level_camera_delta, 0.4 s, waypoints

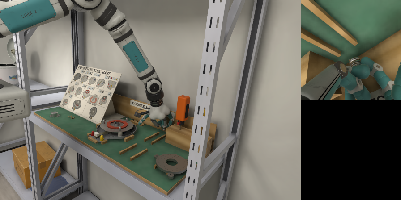R 82 398 892, 24 93 28, 63 -37 68, 38, tips 0 29 97, 112 -37 129, 17 19 147, -17 20 147, 17 6 113. Base. Camera 451, 2 28 96, 100 -6 0

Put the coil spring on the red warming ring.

R465473493498472502485t500498503i499500500m492498497r509498497l503501495
